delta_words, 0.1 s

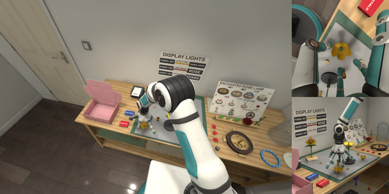R -13 847 474, 1 100 0, 54 -1 84, 79, tips 0 -48 146, 113 -36 129, 28 38 146, -28 39 146, -113 -37 129. Base. Camera 937, 0 75 66, 100 0 0

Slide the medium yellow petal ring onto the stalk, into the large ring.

R down 11 away 3 open 1t500500500i500500500m500500500r500500500l500500500 B500500500
